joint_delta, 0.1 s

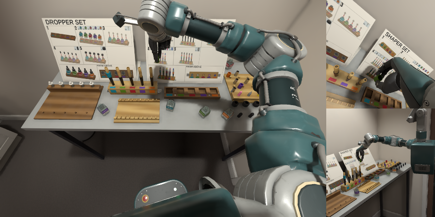R joints 90 39 -77 105 56 -98 79, 589 -114 204, 0 0 -100, 94 -35 0, 12, tips 15 34 124, 24 60 126, 6 60 125, -10 43 56, -22 42 51. Torso joints 645. Base. Camera 122 -21 533, 53 -14 -83, -25 -97 0

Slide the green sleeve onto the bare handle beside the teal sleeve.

R557413432440529517551488t502513496i498492497m500493497r500500500l500500500 B500500500
